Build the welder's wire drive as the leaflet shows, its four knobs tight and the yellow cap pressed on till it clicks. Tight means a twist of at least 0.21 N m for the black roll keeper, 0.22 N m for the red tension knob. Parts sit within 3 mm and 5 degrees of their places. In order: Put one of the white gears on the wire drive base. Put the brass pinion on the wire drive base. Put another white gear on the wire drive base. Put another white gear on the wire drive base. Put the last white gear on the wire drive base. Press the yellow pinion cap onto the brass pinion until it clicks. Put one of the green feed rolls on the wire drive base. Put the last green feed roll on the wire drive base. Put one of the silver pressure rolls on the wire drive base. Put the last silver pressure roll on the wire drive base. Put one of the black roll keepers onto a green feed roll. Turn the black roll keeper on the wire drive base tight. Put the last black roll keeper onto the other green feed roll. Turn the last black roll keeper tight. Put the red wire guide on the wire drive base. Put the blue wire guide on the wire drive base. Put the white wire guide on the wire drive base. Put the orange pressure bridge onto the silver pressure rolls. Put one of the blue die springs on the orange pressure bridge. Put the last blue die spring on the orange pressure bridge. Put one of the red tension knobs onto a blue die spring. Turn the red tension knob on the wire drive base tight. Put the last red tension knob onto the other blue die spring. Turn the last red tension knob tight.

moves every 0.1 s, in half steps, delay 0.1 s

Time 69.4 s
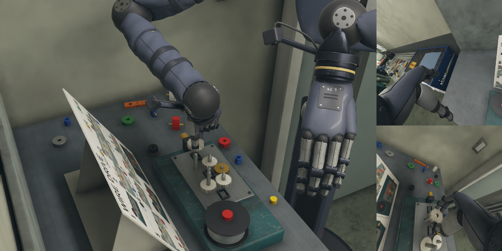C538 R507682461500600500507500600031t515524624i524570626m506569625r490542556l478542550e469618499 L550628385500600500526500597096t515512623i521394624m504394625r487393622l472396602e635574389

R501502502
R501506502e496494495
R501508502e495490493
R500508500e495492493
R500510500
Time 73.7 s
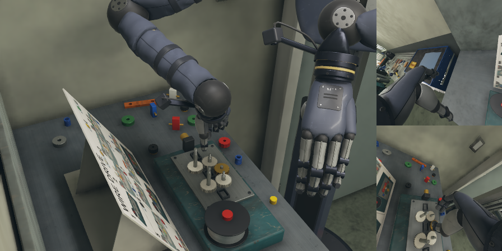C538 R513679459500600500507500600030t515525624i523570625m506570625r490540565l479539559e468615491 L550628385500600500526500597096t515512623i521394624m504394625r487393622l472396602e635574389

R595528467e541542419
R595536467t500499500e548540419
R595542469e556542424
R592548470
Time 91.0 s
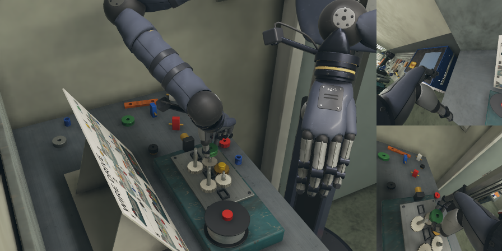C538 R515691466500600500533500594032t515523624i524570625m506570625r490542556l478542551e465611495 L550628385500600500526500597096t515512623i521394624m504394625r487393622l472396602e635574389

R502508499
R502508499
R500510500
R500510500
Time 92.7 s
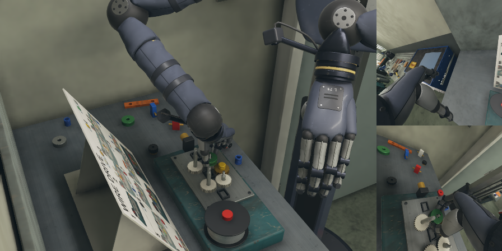C538 R515698466500600500533500594037t515520625i524572626m506573626r490542556l478542551e467615494 L550628385500600500526500597096t515512623i521394624m504394625r487393622l472396602e635574389

Rr500499504l500499503
Rm500502500r500498507l501498506
Rm501501500r500500504l500499504
Rr500500504
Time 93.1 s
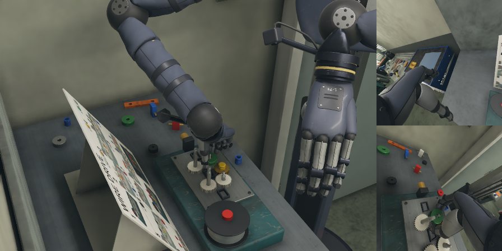C538 R515698466500600500533500594047t515516625i524577626m506578626r490541562l478540556e467614494 L550628385500600500526500597096t515512623i521394624m504394625r487393622l472396602e635574389

Rl500500502
Rr500500502
hold
Rr500499501l501500501
R502496499t500497500i500504500m500504500l501500501
R502482499t500496500r500499501
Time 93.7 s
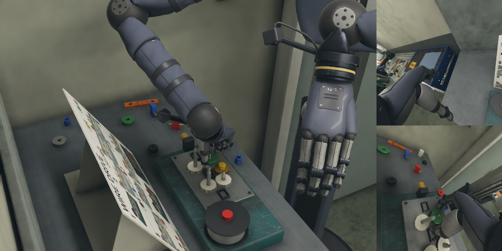C538 R515698466500600500533500594047t515515625i524577626m507578626r490541565l478539558e467614494 L550628385500600500526500597096t515512623i521394624m504394625r487393622l472396602e635574389

R500470500t500497500i500504500
R503472503500506500500
R507482506500512500500
R510488509500520500500
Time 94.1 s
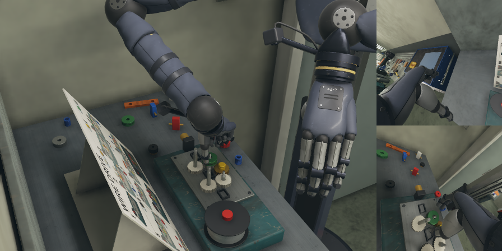C538 R516693466500600500536500593054t515512625i524582626m507582626r490540566l479539559e466612495 L550628385500600500526500597096t515512623i521394624m504394625r487393622l472396602e635574389

R512492515500526500500
R516492519500532500500
R520490522500536500500
R519490527500540500500
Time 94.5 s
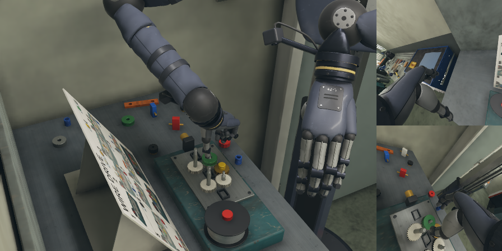C538 R518692468500600500551500586055t515512625i524582626m507582626r490540566l479539559e465609499 L550628385500600500526500597096t515512623i521394624m504394625r487393622l472396602e635574389

R520492529500540500500
R520492529499538498500
R519492531499538498500
R517494532500538500500
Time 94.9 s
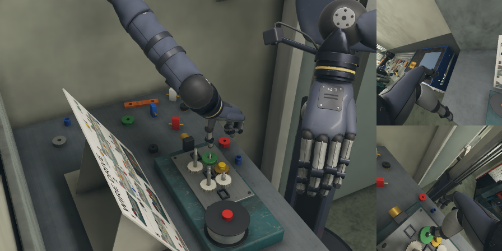C538 R523689475500600500576500565055t515512625i524582626m507582626r490540566l479539559e463603506 L550628385500600500526500597096t515512623i521394624m504394625r487393622l472396602e635574389

R515496533500538500500
R515496533499538498500
R514496535499540498500
R512498536500540500500
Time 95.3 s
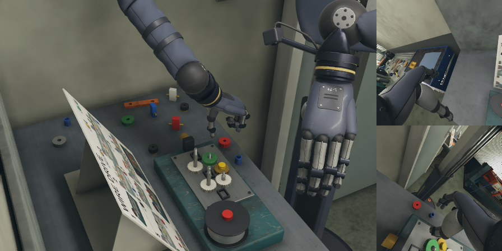C538 R526689482500600500591500541055t515512625i524582626m507582626r490540566l479539559e462595513 L550628385500600500526500597096t515512623i521394624m504394625r487393622l472396602e635574389

R512498536500538500500
R509498535500538500500
R508498536500538500500
R506500536500538500500
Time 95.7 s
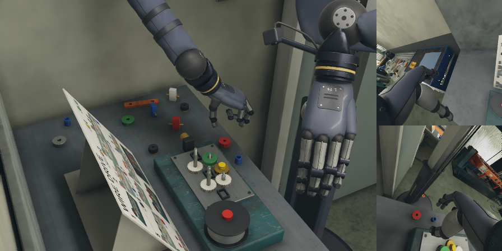C538 R528688489500600500599500513055t515512625i524582626m507582626r490540566l479539559e462586518 L550628385500600500526500597096t515512623i521394624m504394625r487393622l472396602e635574389

R505500535499538498500
R501500536499538498500
R499500537500538500500
R499502535500538500500
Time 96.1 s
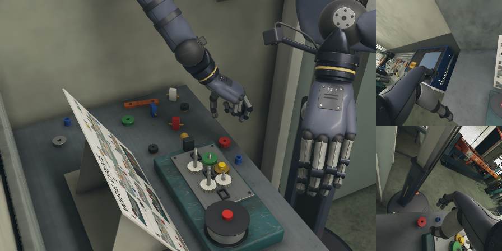C538 R529688497500600500599500485055t515512625i524582626m507582626r490540566l479539559e462578520 L550628385500600500526500597096t515512623i521394624m504394625r487393622l472396602e635574389

R496504534498538501500
R492504533498540501500
R490502534500540500500
R488502535500538500500
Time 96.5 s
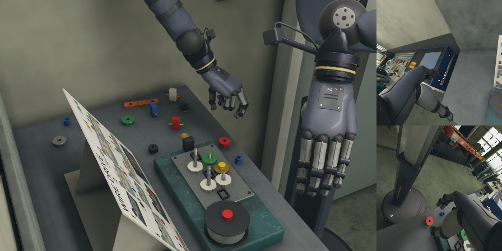C538 R527689504500600500590500457055t515512625i524582626m507582626r490540566l479539559e462574520 L550628385500600500526500597096t515512623i521394624m504394625r487393622l472396602e635574389

R485504532500538500500
R482504531500538500500
R480506531500538500500
R476506531500538500500
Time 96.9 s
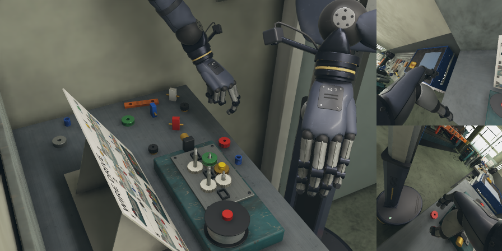C538 R524690511500600500575500433055t515512625i524582626m507582626r490540566l479539559e462574520 L550628385500600500526500597096t515512623i521394624m504394625r487393622l472396602e635574389

R472506528500538500500
R470506527500538500500
R467508526501538502500
R463508525501538502500
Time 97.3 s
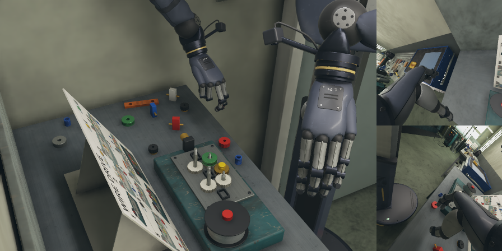C538 R518691517500600500553500415055t515512625i524582626m507582626r490540566l479539559e462576521 L550628385500600500526500597096t515512623i521394624m504394625r487393622l472396602e635574389

R460508524500538500500
R455508522500540500500
R450510522501540502500
R447510519501538502500
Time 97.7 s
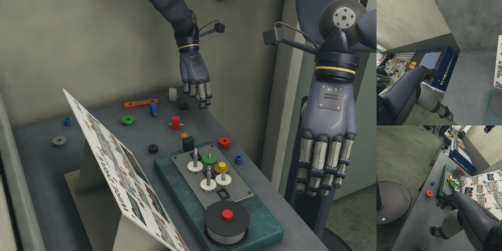C538 R508693522500600500526500403055t515512625i524582626m507582626r490540566l479539559e462579521 L550628385500600500526500597096t515512623i521394624m504394625r487393622l472396602e635574389

R445510518500538500500
R439510515500538500500
R434512513501538502500
R428512509501538502500
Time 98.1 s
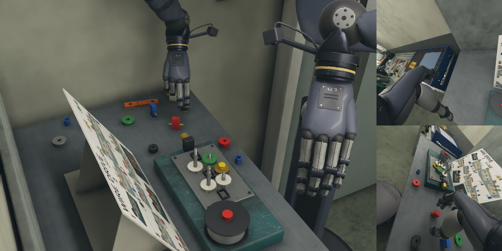C538 R498695525501600500502500400055t515512625i524582626m507582626r490540566l479539559e463581522 L550628385500600500526500597096t515512623i521394624m504394625r487393622l472396602e635574389

R423514507498538501500
R416514505500540500500
R419514502501536502500
R448510499501522502500
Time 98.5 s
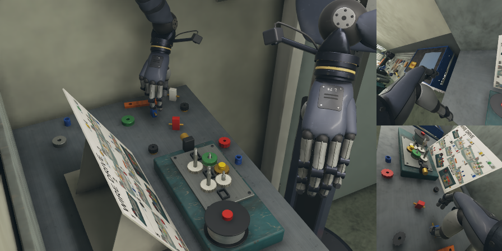C538 R481698527501600500473500404055t515512625i524582626m507582626r490540566l479539559e463581522 L550628385500600500526500597096t515512623i521394624m504394625r487393622l472396602e635574389

R482504498
R498500501501502502500
hold
hold
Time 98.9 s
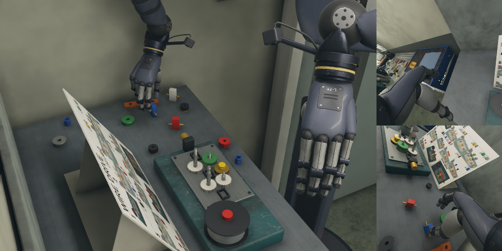C538 R474699527500600500463500407055t515512625i524582626m507582626r490540566l479539559e463581522 L550628385500600500526500597096t515512623i521394624m504394625r487393622l472396602e635574389

hold
hold
R462508496500514500500
R424516493500528500500
R420520493500528500500
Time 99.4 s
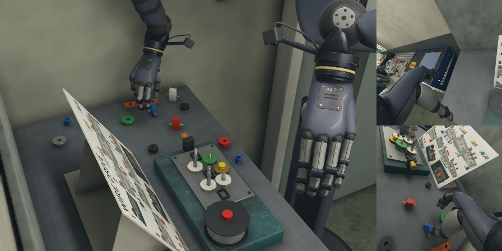C538 R472700527500600500460500408055t515512625i524582626m507582626r490540566l479539559e462581522 L550628385500600500526500597096t515512623i521394624m504394625r487393622l472396602e635574389

R435520493500522500500
R457520493500514500500
R474518495500508500500
hold
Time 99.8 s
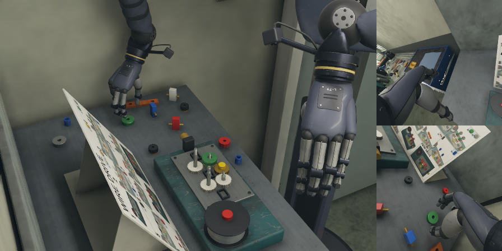C538 R457704525500600500445500416055t515512625i524582626m507582626r490540566l479539559e463583522 L550628385500600500526500597096t515512623i521394624m504394625r487393622l472396602e635574389

R498502501
hold
hold
R500512500t500503500i500499500m500498500
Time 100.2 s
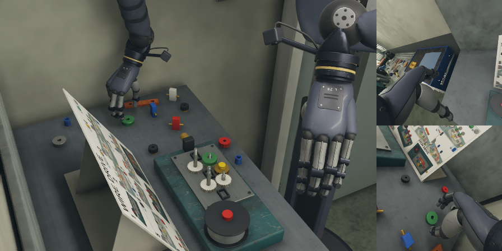C538 R456705525500600500444500417055t515512625i524582626m507582626r490540566l479539559e463584522 L550628385500600500526500597096t515512623i521394624m504394625r487393622l472396602e635574389

R499524503t501509499i499496500m500496499r500500499l500500499
R499532503501500502500t500504500i500498500m500498500r501500500l500499500
R499530503t500508499i500495499m500495499r500500498l500500499
R500524500t500499500i500499500m500499500r500500501l500500501
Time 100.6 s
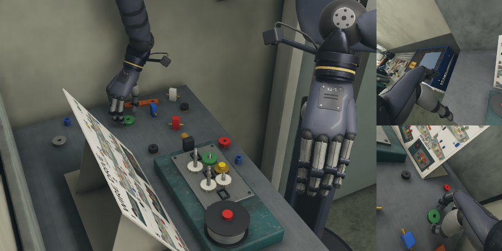C538 R456711525500600500444500417046t515518624i524579626m507579625r490540565l479539559e463588522 L550628385500600500526500597096t515512623i521394624m504394625r487393622l472396602e635574389

R500516500t500506499i500496499m500496499r500500499l501500500
Rt500497500i500499500m500500501r500500501l500500501
R500502500
hold
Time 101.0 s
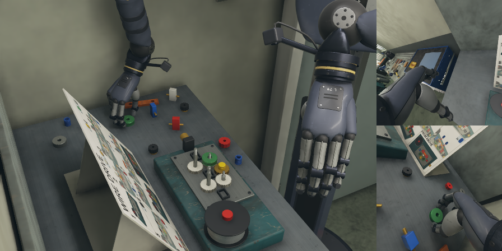C538 R456713525499600500444500417041t515520624i524576625m507576625r490540565l479539559e464592522 L550628385500600500526500597096t515512623i521394624m504394625r487393622l472396602e635574389

Rt500503501i500496501m500494500
Ri500496500
Rt500504500i500495500m500494499
Rt500505500i500494500m500494500
Rt500501500i500498500m500499500
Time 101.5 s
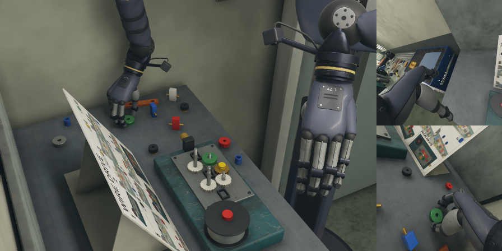C538 R456714525499600500444500417036t515521625i524573625m507571626r490540566l478539559e464592522 L550628385500600500526500597096t515512623i521394624m504394625r487393622l472396602e635574389

Rt500507499m500497499
Rt501514497i499496499m500495498r500500497l501500497
Rt501519495i499493498m499492497
Rt501517496i499492498r500500497
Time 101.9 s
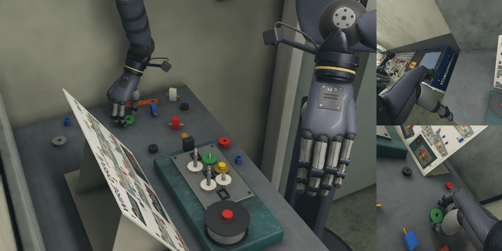C538 R456714525499600500444500417033t515523624i524572626m507570626r490540564l479539558e464592522 L550628385500600500526500597096t515512623i521394624m504394625r487393622l472396602e635574389

Rt501518496i499490498m499490497r500500497l501501498
Rt501512498i499493499m500493498l501501498
Rr500500497l500500498
Rr500500497l500500498
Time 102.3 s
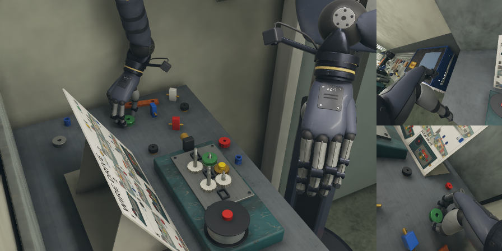C538 R456714525499600500444500417033t515523625i524571625m506570625r490540561l479540555e464592522 L550628385500600500526500597096t515512623i521394624m504394625r487393622l472396602e635574389

Rt500513497l500500498
hold
Rr500501498l500501498e498504490
hold
